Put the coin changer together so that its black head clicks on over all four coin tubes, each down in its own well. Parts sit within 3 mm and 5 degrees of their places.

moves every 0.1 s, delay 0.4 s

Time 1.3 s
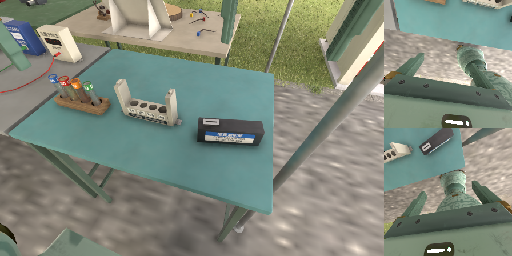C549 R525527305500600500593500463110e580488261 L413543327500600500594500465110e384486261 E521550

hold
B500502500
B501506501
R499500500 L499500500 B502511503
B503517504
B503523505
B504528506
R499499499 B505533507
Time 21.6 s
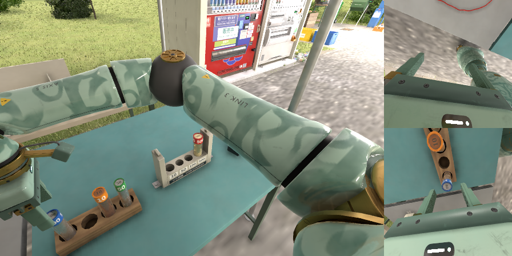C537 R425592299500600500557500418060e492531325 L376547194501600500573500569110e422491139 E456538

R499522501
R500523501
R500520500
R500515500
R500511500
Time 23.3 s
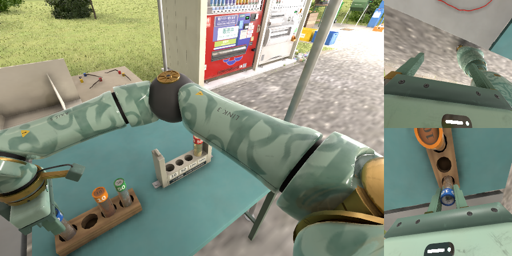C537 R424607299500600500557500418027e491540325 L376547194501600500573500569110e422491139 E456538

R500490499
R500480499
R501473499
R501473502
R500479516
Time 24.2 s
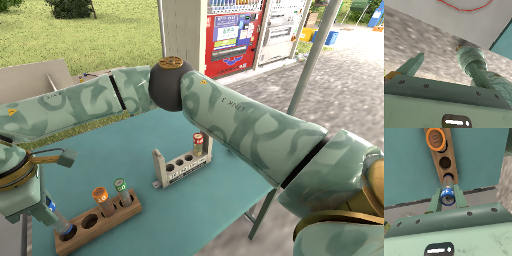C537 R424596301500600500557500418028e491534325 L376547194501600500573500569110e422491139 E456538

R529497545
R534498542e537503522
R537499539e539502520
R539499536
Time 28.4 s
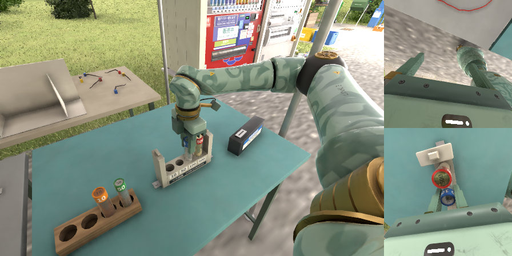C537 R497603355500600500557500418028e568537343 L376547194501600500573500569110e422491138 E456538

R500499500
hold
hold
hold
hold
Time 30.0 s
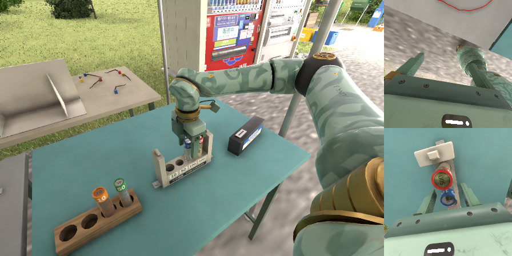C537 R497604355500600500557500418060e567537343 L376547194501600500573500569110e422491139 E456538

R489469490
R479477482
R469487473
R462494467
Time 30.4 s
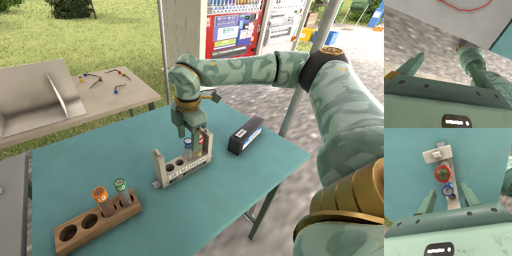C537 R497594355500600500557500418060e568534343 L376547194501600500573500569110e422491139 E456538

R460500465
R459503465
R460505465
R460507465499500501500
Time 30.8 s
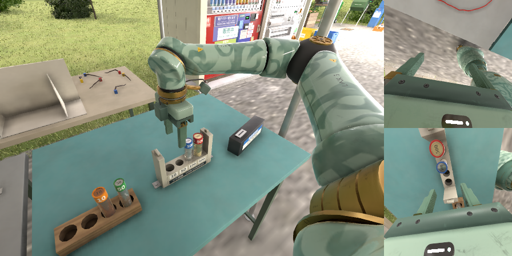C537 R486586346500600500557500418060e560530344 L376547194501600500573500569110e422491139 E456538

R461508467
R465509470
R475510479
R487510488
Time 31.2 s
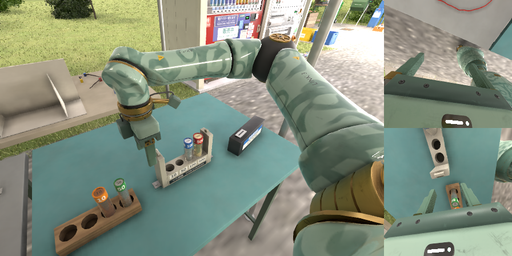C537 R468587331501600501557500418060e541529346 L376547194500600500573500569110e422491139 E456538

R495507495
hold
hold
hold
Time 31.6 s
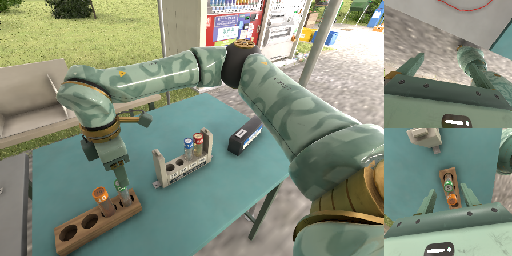C537 R455591320500600500557500418060e524531343 L376547194501600500573500569110e423491139 E456538

hold
R500507501
R499515501
R499522500
R499523500
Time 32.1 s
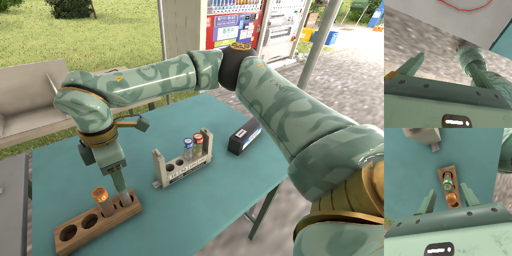C537 R454593320500600500557500418060e523532343 L376547194501600500573500569110e422491139 E456538

R500520500
R500515500
R501510500
R500507500
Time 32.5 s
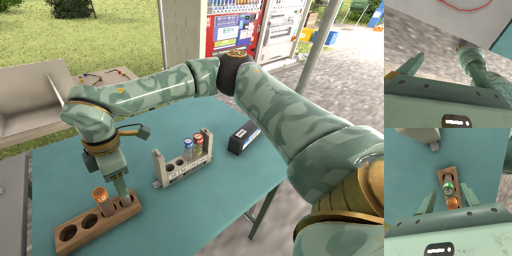C537 R454600320500600500557500418060e522535343 L376547194501600500573500569110e422491139 E456538

hold
hold
R501499500500500500462
hold
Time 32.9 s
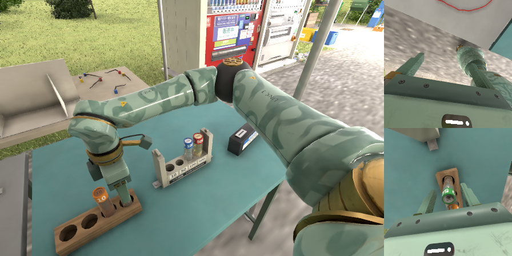C537 R454606320500600500557500418060e521540343 L376547194501600500573500569110e422491139 E456538

hold
hold
hold
R500500500500500500495
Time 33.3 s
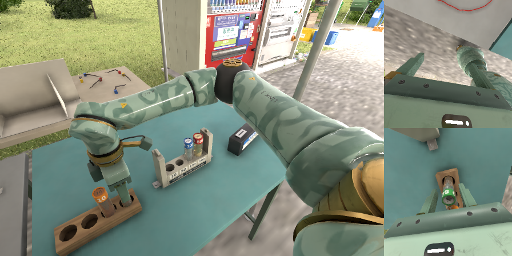C537 R454607320500600500557500418036e521540343 L376547194501600500573500569110e422491139 E456538

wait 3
R500490499
R500481499
R501474500
R500473503
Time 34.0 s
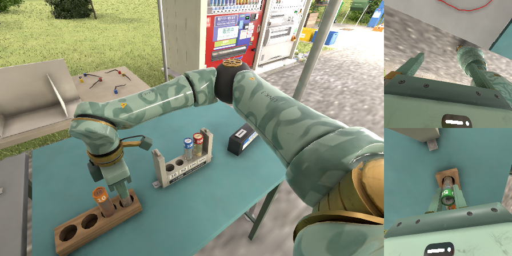C537 R454607320500600500557500418026e521540343 L376547194501600500573500569110e422491139 E456538

R497479516
R495488530
R501494540
R510497545
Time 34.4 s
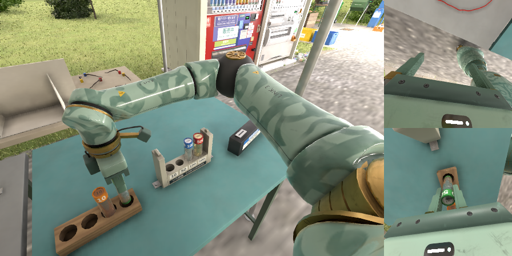C537 R454599320500600500557500418026e522536343 L376547194501600500573500569110e422491139 E456538

R520498544
R526498540
R533498536
R538499530
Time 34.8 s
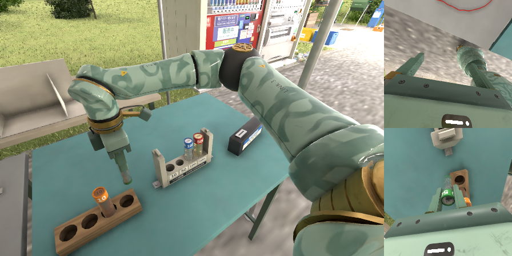C537 R454594334500600499557499418026e524533344 L376547194501600500573500569110e423491138 E456538

R542499522
R544499515
R541499502
R536499491
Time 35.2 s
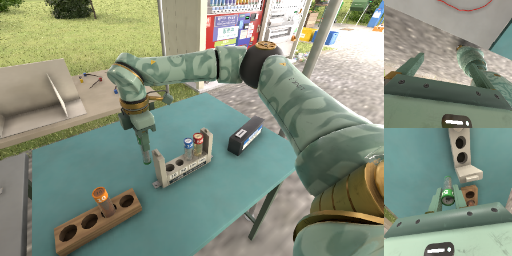C537 R466594351500600500557500418026e536532346 L376547194501600500573499569110e422491138 E456538

R526499486
R516500485
R508500490
hold
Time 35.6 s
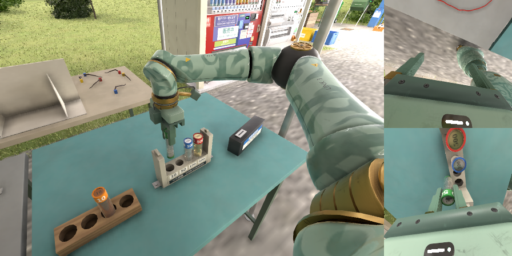C537 R484594355500600500557500418026e554533346 L376547194501600500573499569110e422491138 E456538

hold
hold
hold
R500499499
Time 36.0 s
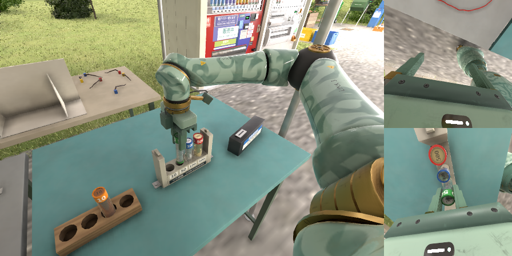C537 R491594350500600500557500418026e562534344 L376547194501600500573500569110e422491138 E456538

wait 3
R499500500
R498503500
R499504500
R500504500
R501504500
R501505500
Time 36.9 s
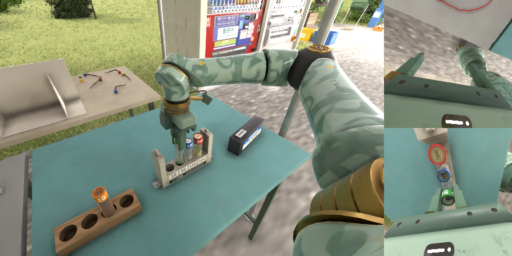C537 R490595350500600500557500418026e562534344 L376547194501600500573500569110e422491138 E456538

R500505499
R500504499
R500504499
R501505500
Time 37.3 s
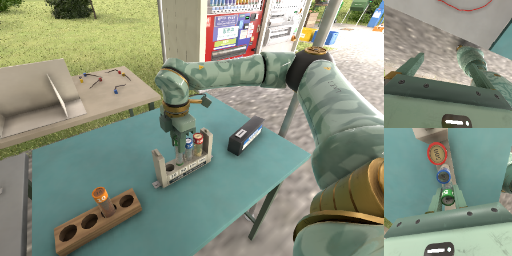C537 R490597350500600500557500418026e562535345 L376547194501600500573500569110e422491138 E456538

R501505500
R500504500
R500504499
R500504499
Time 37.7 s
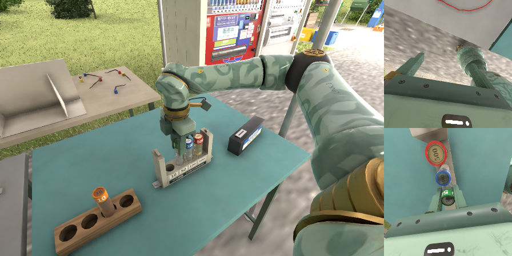C537 R490600350500600500557500418026e561536345 L376547194501600500573500569110e422491138 E456538

R500504500
R500505500
R500504500
hold
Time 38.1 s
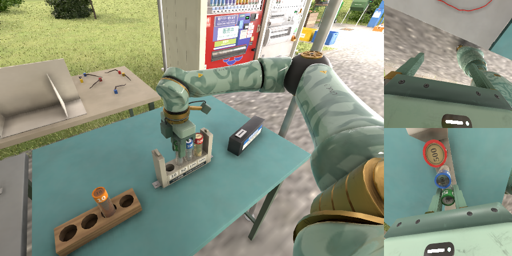C537 R490602350500600500557500418026e561537345 L376547194501600500573500569110e422491138 E456538

R501501500
hold
hold
R500499500
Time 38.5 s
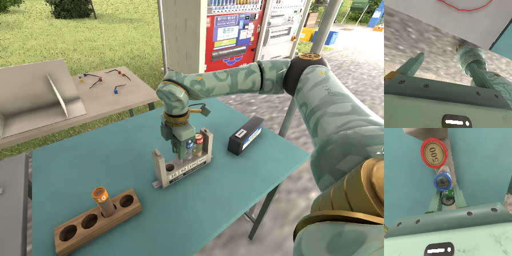C537 R490604350500600500557500418026e561538345 L376547194501600500573500569110e422491139 E456538

hold
hold
hold
R501500500500500500534
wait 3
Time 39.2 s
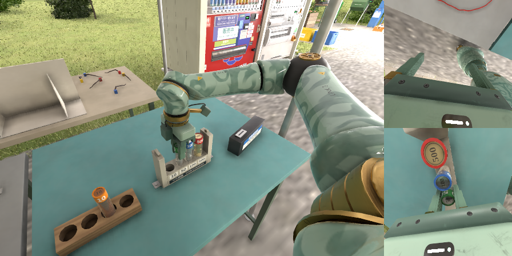C537 R490604350500600499557500418026e561538345 L376547194501600500573500569110e422491139 E456538

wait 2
R500490499
R500480499
R500471499
R499467498
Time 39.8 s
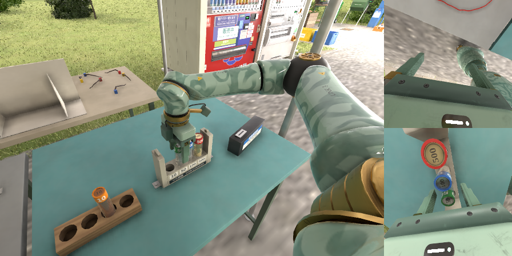C537 R490604350500600499557499418060e561538345 L376547194501600500573500569110e422491139 E456538

R493471493
R485477487
R475485479
R467491472
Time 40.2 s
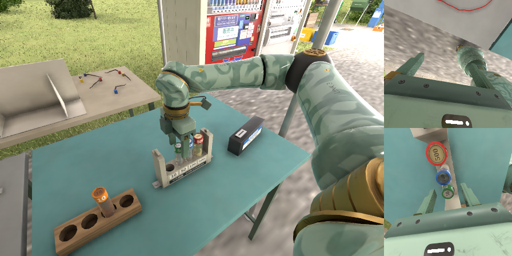C537 R490597350500600500557500418060e562535345 L376547194501600500573500569110e422491139 E456538

R463497468
R463501468
R463503468
R463504468
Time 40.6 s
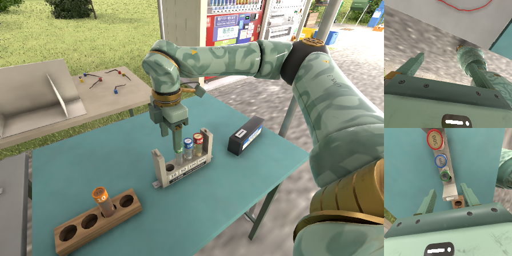C537 R483587345500600500557500418060e555530345 L376547194501600500573500569110e422491139 E456538

R463506468
R463506469
R465507471
R469508474
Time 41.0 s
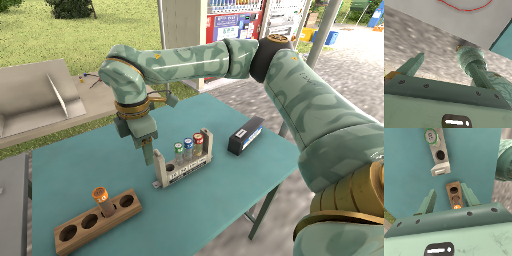C537 R467587331501600500557500418060e538529345 L376547194501600500573500569110e422491139 E456538

R479509481
R489509490
R496506497
hold
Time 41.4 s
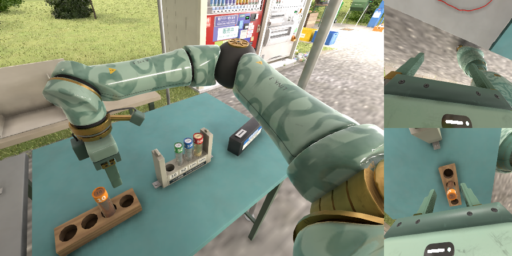C537 R451589318501600500557499418060e519531342 L376547194501600500573500569110e422491139 E456538

hold
hold
hold
R501507500
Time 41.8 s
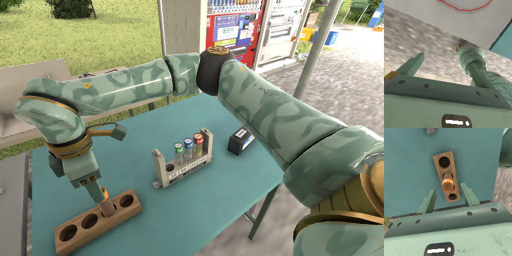C537 R444593313500600500557500418060e511533339 L376547194501600500573500569110e422491139 E456538

R500516500
R500521500
R500523500
R501519500
R501515500
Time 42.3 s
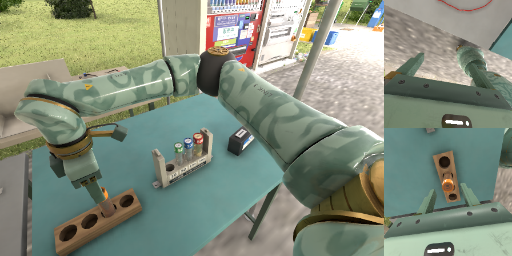C537 R444594313500600500557500418060e512534339 L376547194501600500573500569110e422491139 E456538

R500510500
R500507500
hold
hold
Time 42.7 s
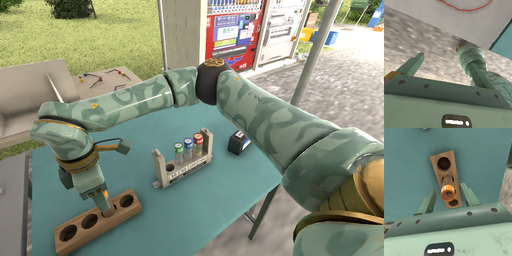C537 R444604313500600500557500418060e511539339 L376547194501600500573500569110e422491138 E456538

R501499500500500500466
hold
hold
hold
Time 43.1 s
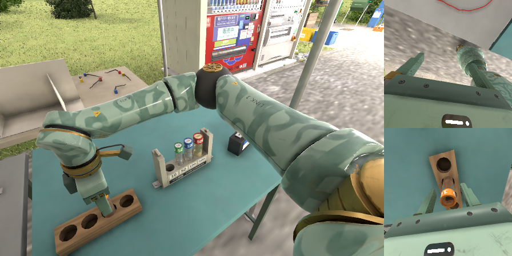C537 R444607313500600500557500418060e511541339 L376547194501600500573500569110e422491139 E456538

hold
R500500499500500500495
hold
hold
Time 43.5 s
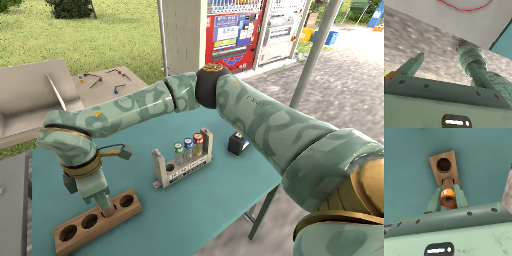C537 R444607313500600500557500418030e511541339 L376547194501600500573500569110e422491139 E456538

hold
R500490500
R500481500
R500474500
R501473502
R497479515
R495487530
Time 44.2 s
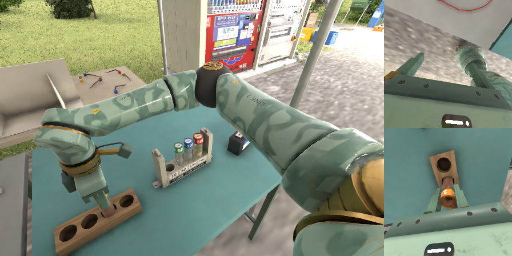C537 R444604313500600500557500418030e511540339 L376547194501600500573500569110e422491138 E456538

R501493541
R510495546
R519497545
R524498542
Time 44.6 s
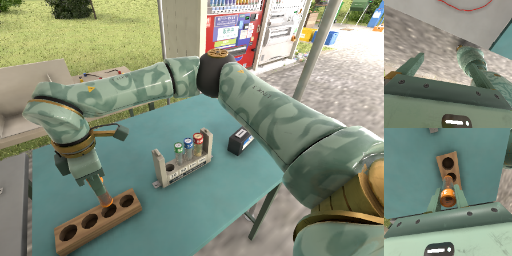C537 R443595318500600500557500418030e512534339 L376547194501600500573500569110e422491139 E456538

R528498539
R532498537
R536499533501500500500
R538499528
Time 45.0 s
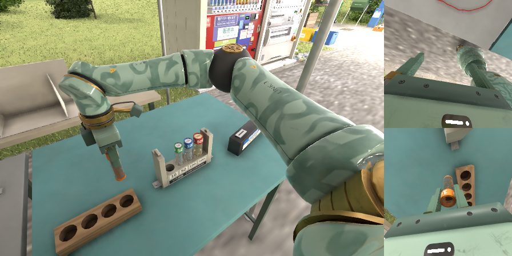C537 R449594337500600499557499418030e519533342 L376547194501600500573500569110e422491138 E456538

R537499517
R534499503
R530499488
R527500477
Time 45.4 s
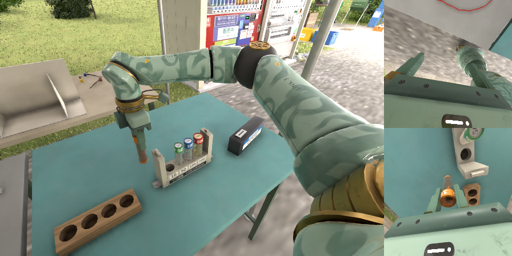C537 R463594352500600500557500418030e533532345 L376547194501600500573499569110e422491138 E456538

R521500476
R514499481
R507498489
hold
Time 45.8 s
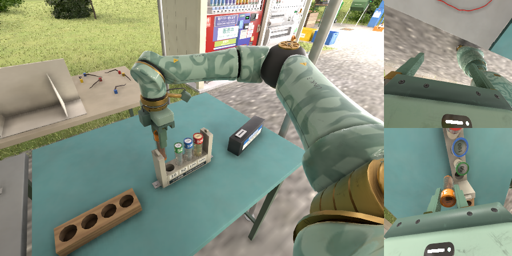C537 R478594351500600500557500418030e548532346 L376547194501600500573499569110e422491138 E456538

hold
hold
hold
hold
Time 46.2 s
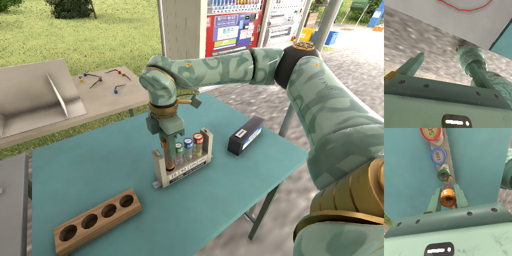C537 R483594345500600500557500418030e555533346 L376547194501600500573500569110e422491138 E456538

hold
R501500500
R500503500
R500504500
R500504500
R500504500
R500505500
R501505500
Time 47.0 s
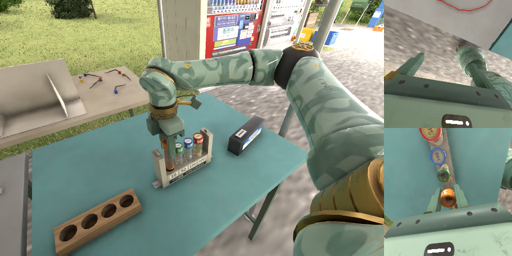C537 R483595345500600500557500418030e555533346 L376547194501600500573500569110e422491138 E456538

R501505499
R501504499
R500504499
R500504499
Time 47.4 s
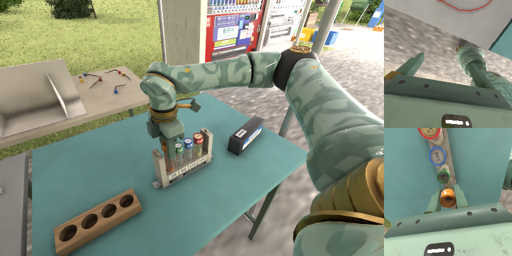C537 R483598345500600500557500418030e554534346 L376547194501600500573500569110e422491138 E456538

R501505500
R501505500
R501504499
R500504499
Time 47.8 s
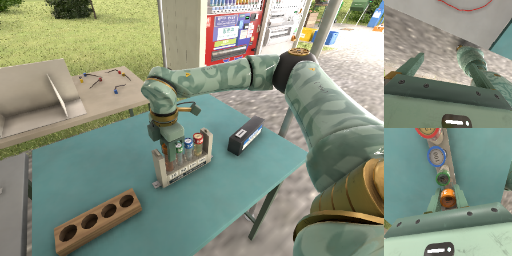C537 R483600345500600500557500418030e554536346 L376547194501600500573500569110e422491138 E456538

R500504499
R500505500
R501504500
hold
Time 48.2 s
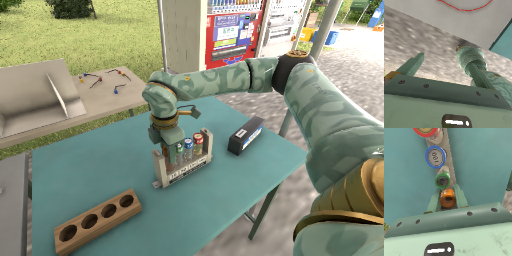C537 R483603345500600500557500418030e554537346 L376547194501600500573500569110e422491138 E456538

R501501499
hold
hold
R500499500
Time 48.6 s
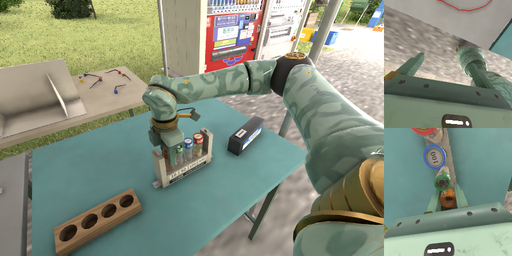C537 R483605345500600500557500418030e554538346 L376547194501600500573500569110e422491139 E456538

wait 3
R501500500500500500530
hold
hold
R500499499
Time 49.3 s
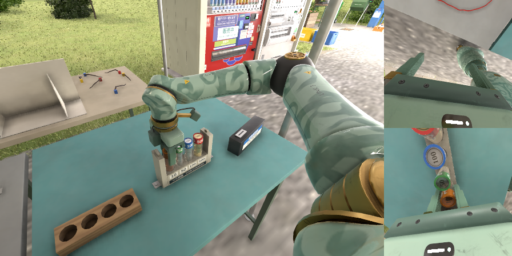C537 R483605345500600500557500418030e554538346 L376547194501600500573500569110e422491138 E456538

hold
R500499500
hold
hold
hold
